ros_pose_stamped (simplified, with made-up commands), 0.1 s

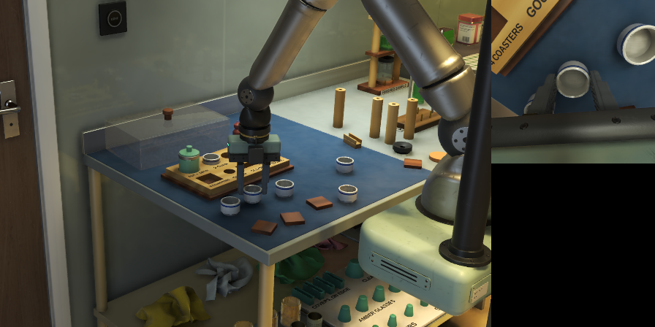R 462 148 35, 0 0 -100, -61 -80 0, 41. Camera -627 1219 738, 66 -64 -39, -68 -73 3
pose: {position: {x: 0.4624, y: 0.1485, z: 0.0349}, orientation: {x: 0.948, y: -0.319, z: 0.002, w: 0.000}}
gripper: {position: 0.0410}

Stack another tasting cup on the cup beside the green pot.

pose: {position: {x: 0.4771, y: 0.1451, z: 0.0579}, orientation: {x: 0.948, y: -0.319, z: 0.002, w: 0.000}}
gripper: {position: 0.0373}
